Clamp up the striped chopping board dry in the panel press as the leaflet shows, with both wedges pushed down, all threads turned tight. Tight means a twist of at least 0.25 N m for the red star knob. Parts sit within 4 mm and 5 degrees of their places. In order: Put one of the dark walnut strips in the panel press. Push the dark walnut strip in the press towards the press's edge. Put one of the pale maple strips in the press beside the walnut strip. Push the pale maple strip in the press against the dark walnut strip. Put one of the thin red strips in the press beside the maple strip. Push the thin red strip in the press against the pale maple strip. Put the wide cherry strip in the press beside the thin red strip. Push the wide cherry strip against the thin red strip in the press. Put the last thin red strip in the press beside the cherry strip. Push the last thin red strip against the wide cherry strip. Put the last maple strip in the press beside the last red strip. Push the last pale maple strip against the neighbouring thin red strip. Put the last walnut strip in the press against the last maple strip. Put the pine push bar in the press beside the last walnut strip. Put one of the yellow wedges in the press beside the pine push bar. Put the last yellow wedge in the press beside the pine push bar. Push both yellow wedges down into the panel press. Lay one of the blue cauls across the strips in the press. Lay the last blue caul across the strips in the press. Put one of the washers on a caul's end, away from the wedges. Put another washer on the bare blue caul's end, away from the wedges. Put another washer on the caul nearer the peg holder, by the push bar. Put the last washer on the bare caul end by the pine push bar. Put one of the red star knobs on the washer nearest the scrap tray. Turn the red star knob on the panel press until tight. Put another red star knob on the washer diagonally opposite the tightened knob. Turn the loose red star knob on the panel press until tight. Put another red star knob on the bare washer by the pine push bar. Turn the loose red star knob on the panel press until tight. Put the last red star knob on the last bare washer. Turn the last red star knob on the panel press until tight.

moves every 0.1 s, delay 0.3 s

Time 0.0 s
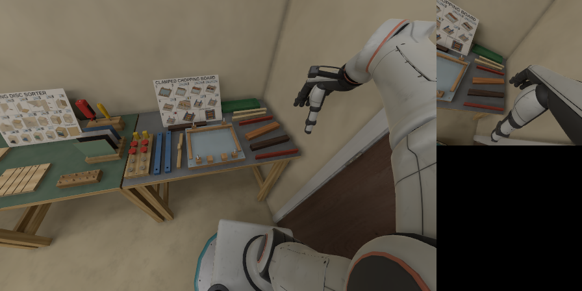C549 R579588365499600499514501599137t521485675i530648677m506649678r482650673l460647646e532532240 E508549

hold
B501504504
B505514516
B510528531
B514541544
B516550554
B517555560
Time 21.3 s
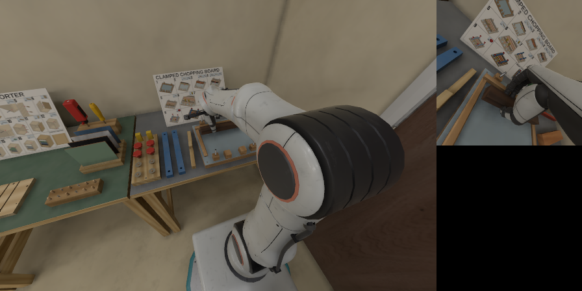C546 R490628405515598511478492597031t522540676i533590677m509594679r486561580l469559573e523531275 E481547

R500512500
R500510499t500527492i499488497m499486495
R501506499501500500500t500509498i500496499m500495499
Rt500499500i500500499m500500501
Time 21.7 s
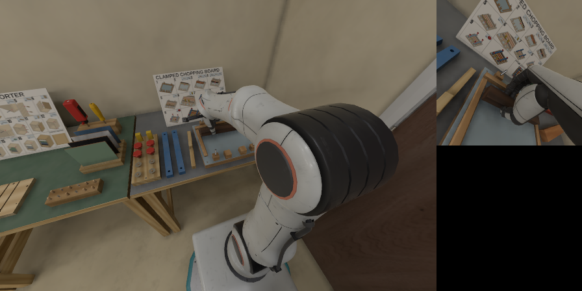C546 R489631405515598512485491598031t522540676i533590677m509594678r486561580l469559573e523531276 E481547

R501501499501500501500t500499500i500501500m500501500
R501500499502500501500t500499500i499502500m500502500
Rt501498500i500502500m500502499
R501499499t501497500i500503500m500503500
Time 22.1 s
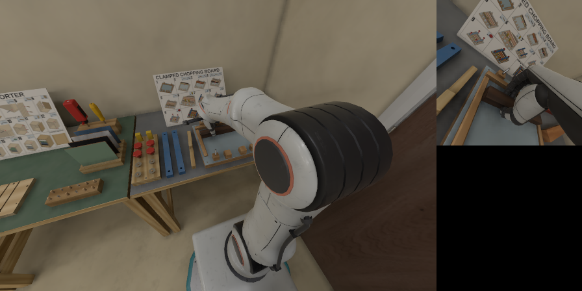C546 R489634405515598513484490598034t522538677i533591677m509595679r486561580l469559573e523531277 E481547

R504496501500498501500t500491500i500509500m500507499r500498505l500498505
R507493502499496502500t499488500i500515501m500511500
R510494503498495504500i500512500m500509499r500496506l501496505
R511497504497495505500t500495500r500498507l501499506
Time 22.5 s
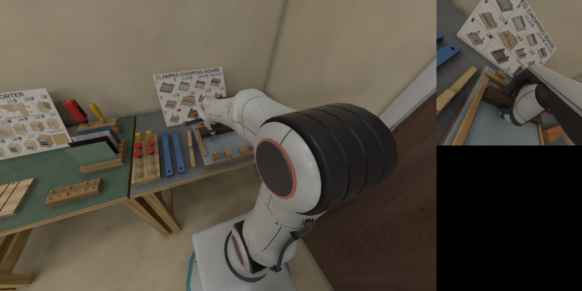C546 R490634405514598514484488598040t523535677i533594677m509598679r486561580l469559573e523531276 E481547

R513500505497495505500t500499500r500499507l501499506
R513500506498494505500i500501500r500500506l500501504
R514499506498494505500l500500503
R514499505498494505500r500500502
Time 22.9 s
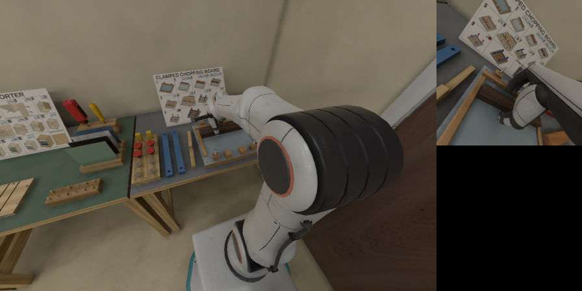C546 R493633406507599511477490597062t522524677i533607678m509609678r486557589l470555580e524531276 E481547

R512499504500494505500l501500501
R510497503505496505500
R510497502509499504500
R510498501510500503500
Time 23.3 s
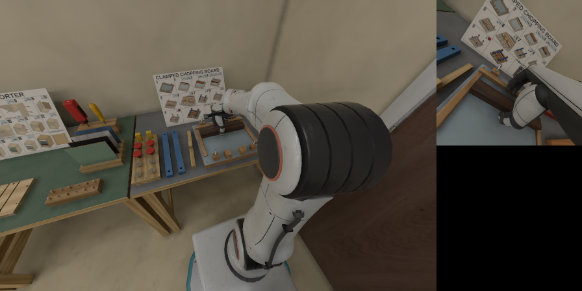C546 R498633409499600509469491595063t521525677i533608678m509609678r486557593l469556584e524531279 E481547

R509499501509500503500
R508499502508501503500
R503499507505501502500
R498499512
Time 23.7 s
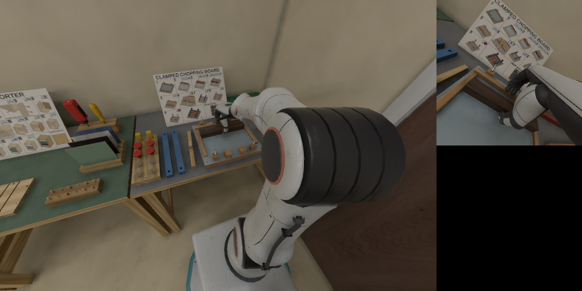C546 R502632411493598520467478592063t521525677i533608678m509609678r486557594l470556584e524531276 E481547

R495500515
R494500515
R495499514
R495498512
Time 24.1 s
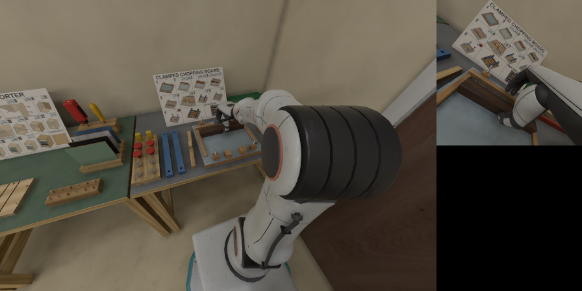C546 R502631414491596526469472591063t521524677i533608678m509609678r486557594l470556584e524531277 E481547

R497498507t500502500
hold
hold
hold
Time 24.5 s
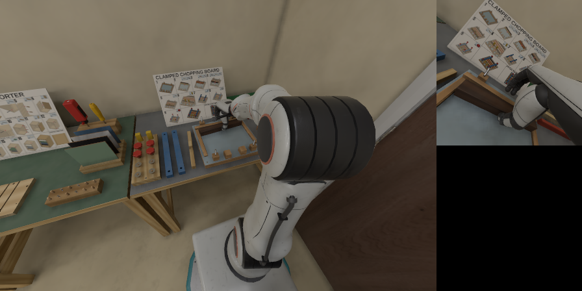C546 R500632420491596526469473591065t521523677i533608678m509609678r486557594l470556584e524532283 E481547

hold
hold
Rt500502499
hold
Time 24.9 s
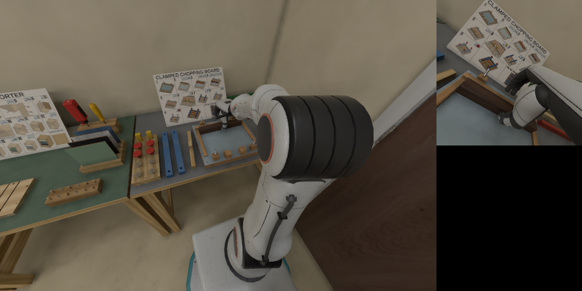C546 R500631421491596526469472591063t521524677i533608678m509609678r486557594l470556584e524532284 E481547

hold
R500498499t500501500
R501490497
R503480497
R509471503t500500501
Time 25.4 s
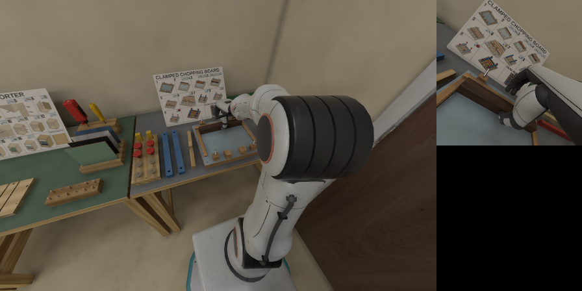C546 R500631421491596526469472591062t521525676i533608678m509609678r486557594l470556584e524532284 E481547

R516471511499499500500t500502500i500498500m500497500
R527483522t500507500i500493500m500492500
R536498530498499499500t500512500i500489500m500488500
R539505534498499499500i500489500m500488500
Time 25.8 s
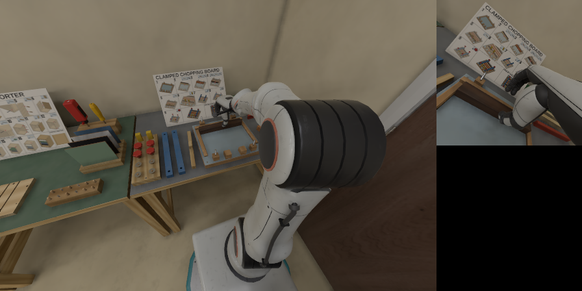C546 R501624421491596527469472591061t521526676i533608678m509609678r486557594l470556584e524531281 E481547

R539505534t500509500i500490500m500490500
R539505532499500499500t500507499i500497500m500496499r500500499l500500499
R539505533499499499500t500499500m500499500r499500500l500499500
R538505532t500499500i500501500m500499500
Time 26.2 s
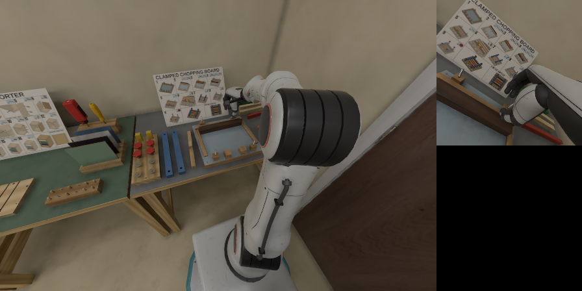C546 R515621433491597523467475591040t522536677i533598678m509597678r486557594l470556584e527533292 E481547

R538504532500500499500t501512497i499493499m500493498r500500498l500500499
R539504533499500499500t500501500i500499500m500499500r500500501l501500500
R538504533t500503500i500499500m500499500r501500500
R538504533500500499500t501512497i500495499m500494499r500501498l501501498
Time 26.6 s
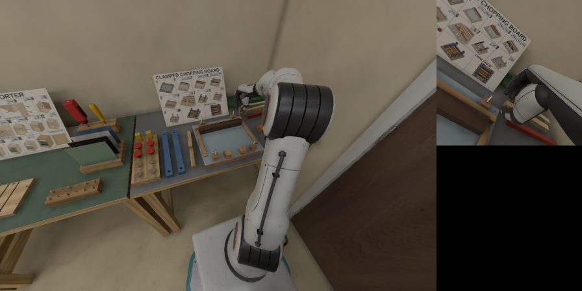C546 R531624447491597521465478591033t521539676i533594678m509593678r486557593l470555584e533539308 E481547

R538504532500499499500t500501500i501500500m500499500r500501500l500501500
R535504530500499499500t499495501i501500501m500503501r500500501l500500501
R532504527500500499500
R519507517
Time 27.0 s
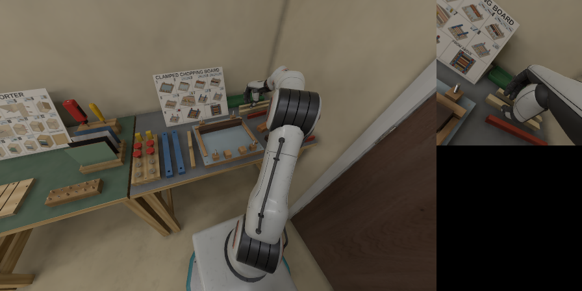C546 R548626462492598518464481591022t522547675i533591677m509589677r486557593l470555584e541551325 E481547

R509510508
R502506502
R500501500
hold
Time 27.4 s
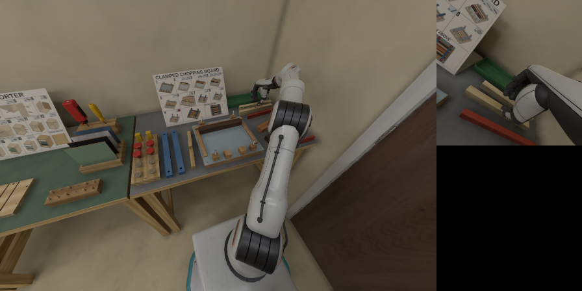C546 R561629473493599515463483591028t521542676i534591678m509591678r486557594l470555585e548565337 E481547

hold
hold
hold
R498498499
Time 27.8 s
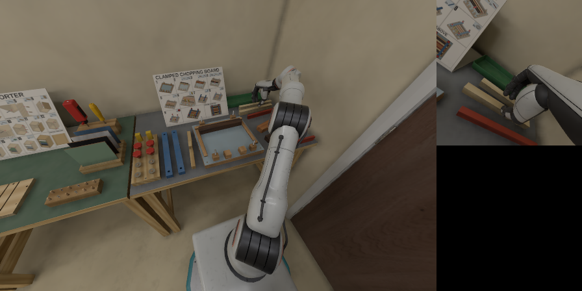C546 R562631474493598517463482591028t521542676i534591678m509591678r486557594l470555585e549566338 E481547

R497498499
hold
hold
hold
hold
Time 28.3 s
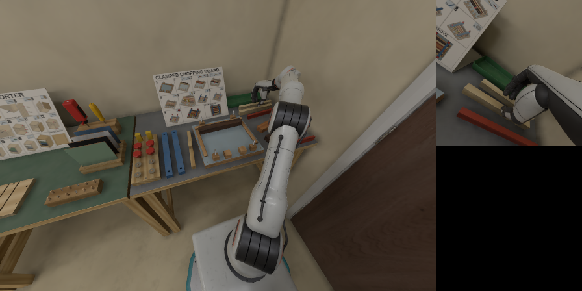C546 R561631474493598517463482591028t521542676i534591678m509591678r486557594l470555585e548566338 E481547

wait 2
R501506499
R502514499
R501518499
R500517499
R499514499
R500511499t500502500i500496500m500497500
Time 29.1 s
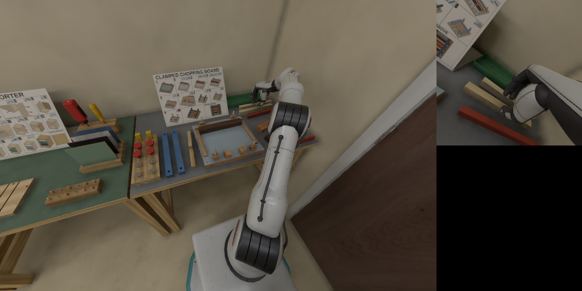C546 R562634474493598517463482591028t521542676i534591678m509591678r486557594l470555585e549567338 E481547

R499507499t500504500i500494500m500495500
Rt500504500i500494500m500495500
R499500499t500504500i500494499m500495500
Rt500499500i499499499m500499500
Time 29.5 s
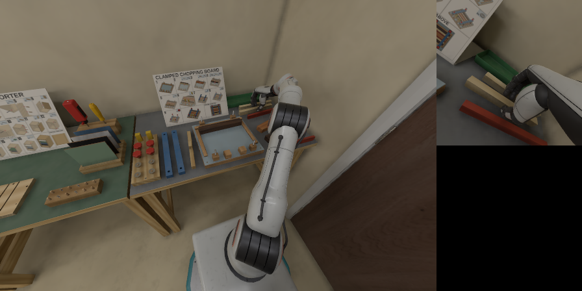C546 R562641474493598517463482591027t521542676i534590678m509591678r486557594l470555585e549568339 E481547

Rt502513496i498492497m500494497r500500498l500500498
Rt503528490i497486495m499488494r500500496l501500496
Rt505540484i497480493m499483492r500500496
R500499499t505538485r500500496l501501496
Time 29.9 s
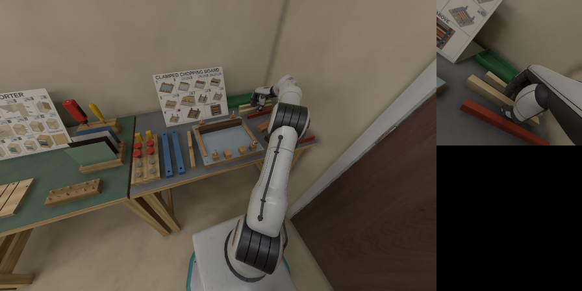C546 R562642474493598517463482591020t521544677i534585678m509586678r486557594l470555585e549568339 E481547

Rm499483492r500500496l501501496
R501499499i496480493r499500496
Rt504537485r499501496l500501497
Rr500501496l500501497
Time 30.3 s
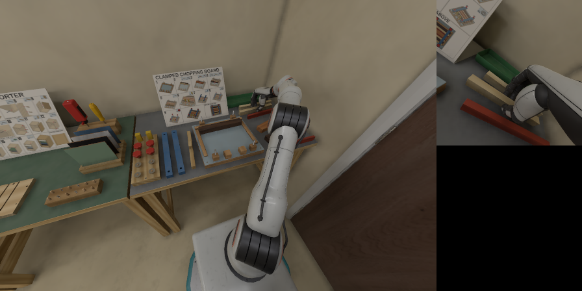C546 R562642474493598517463482591016t521547676i534584678m509585677r486557589l470556580e549568339 E481547

hold
Rr500501496l500501497
R500493499
R500482499
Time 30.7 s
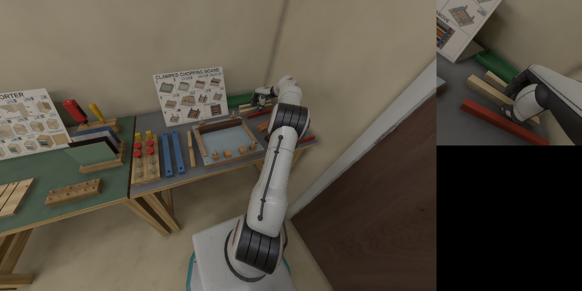C546 R562642474493598517463482591016t521547676i534584678m509584677r486557585l470557577e549568339 E481547

R499466499r499502499l500501499
R499452498
R496446494
R491448488i497481493r500502499
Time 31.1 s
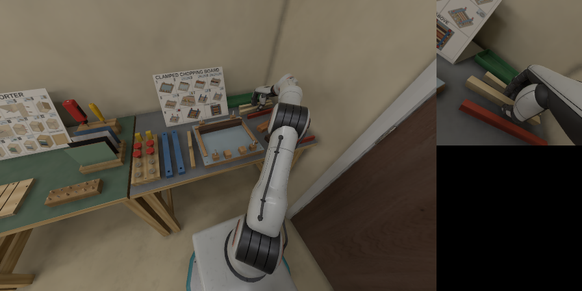C546 R563639474493598517463482591016t521547676i533584678m509584677r486558581l469558573e549567338 E481547

R483461480
R476479471
R471493464500501500500
R468499459
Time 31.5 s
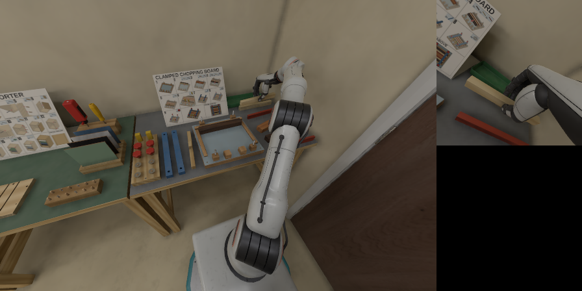C546 R561618472493598517463482591016t520547676i534584678m509584677r486560580l469559573e548563335 E481547

R466502457
R465503456499500500500t505537485i496482493m499484493
R465503457
R464503456498501500500
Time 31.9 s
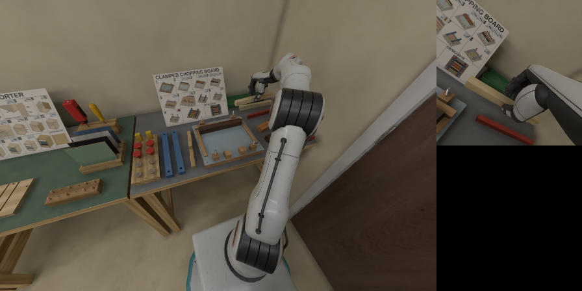C546 R550613458493598518464481591016t520547676i534583678m509584677r486561580l469559572e540547319 E481547

R464504456
R465503457499500501500
R466503457499500501500
R465503456
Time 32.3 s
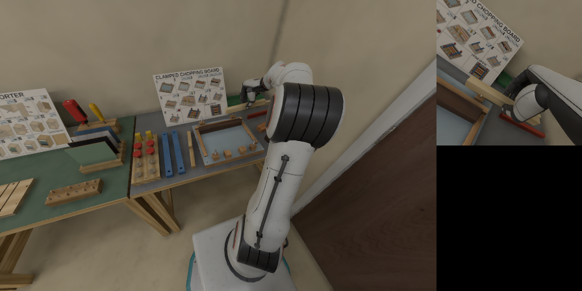C546 R535616439494598518466481592016t520547676i533584678m509584677r486561580l469559572e531536301 E481547

R465503458
R466503459499500500500
R469505462
R478512472498500501500
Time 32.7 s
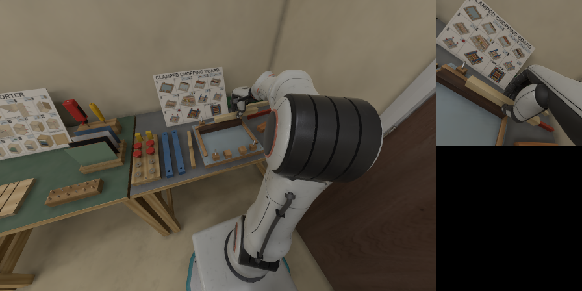C546 R520618420494598519467480592016t520547676i533584678m509584677r486561580l469559572e526532281 E481547

R487519483498500501500
R494521493
R498517499
R500510500
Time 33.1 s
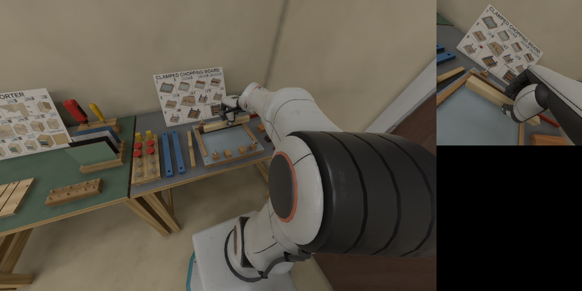C546 R507621405494598519468481593016t520547676i533584678m509584677r486561580l469559572e524531266 E481547

hold
hold
hold
hold
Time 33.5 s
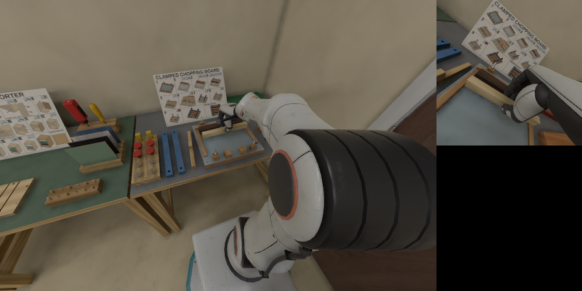C546 R506629403494598517467482593016t520547676i533584678m509584677r486561580l469559572e524531268 E481547

R500499501
hold
hold
hold
hold
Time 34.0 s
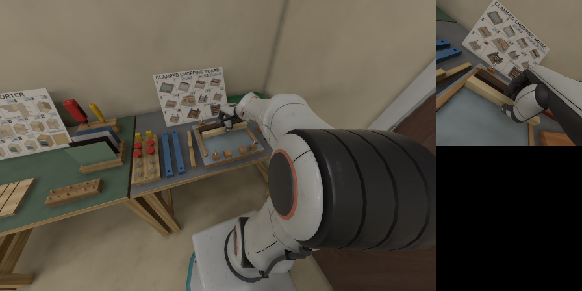C546 R506628403494598517467482593016t520547676i533584678m509584677r486561580l469559572e524531268 E481547

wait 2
R500506498501501501500
R500512497501502502500
R500514498
R500512500t504528490i498486495m499488495
R500507500501500501500t501510497i500495498m500496498
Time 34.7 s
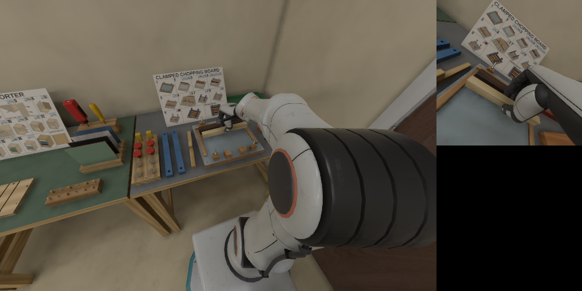C546 R505629403493598518468481593016t520547676i533584678m509584677r486561580l469559572e524531268 E481547

Rt500499500i500501500m500501500
R501500498501500500500t500499500m500501500
R500501499501500500500t500498500i499502500m500502500
R500501499502500501500t500498500i500502500m500502500
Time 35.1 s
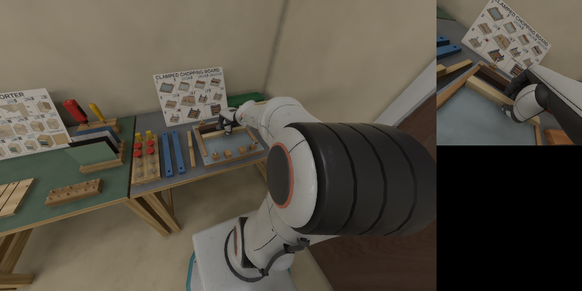C546 R505634403492598519470480593017t520547676i533584678m509585677r486561580l469559572e524531270 E481547

R501499499t500497500i500503500m500503500
R501495500503500500500t501493500i500509500m500509500r500500504l500500503
R500492501505500500500t501488500i500514500m500513500r500499506l500499505
R499493502506499501500t501490500i500511500r500495507l502495506
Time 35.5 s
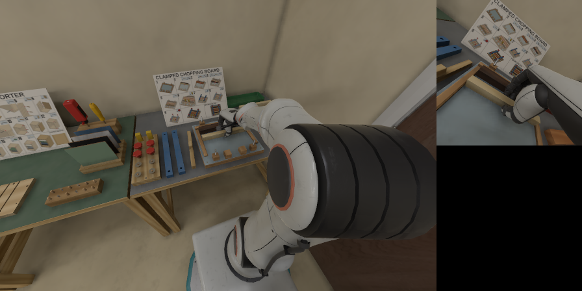C546 R505635402491597520470478593022t520544676i533587678m509588677r486561580l469559572e524531269 E481547

R499495504507499501500r500497508l501497507
R498497509505499501500r500500505l500500504
R496499513r500501505l500501504
R495500515501500500500r500500503
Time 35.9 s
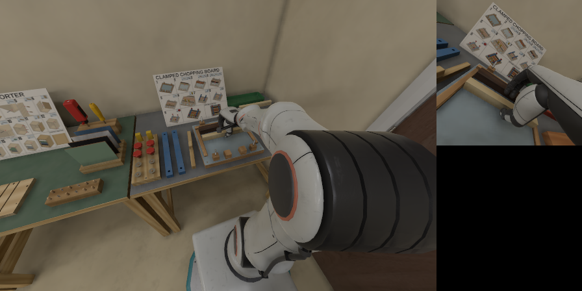C546 R505632403490596527469472591046t521533676i533600678m509600678r486559585l469557577e524531267 E481547

R495500515l501499503
R495499513t500501501r500499502
R496498512
R498498507
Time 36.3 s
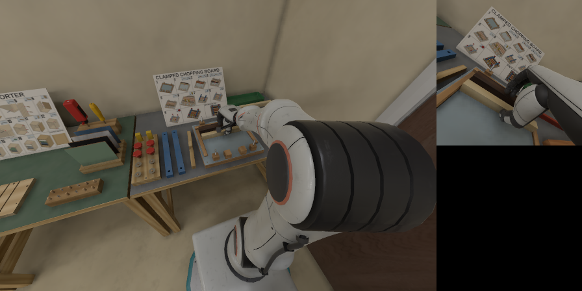C546 R503632409489595531469467589049t521531676i533601678m509601678r486558592l469556583e524531271 E481547

Rt500502500
R500499499
hold
hold
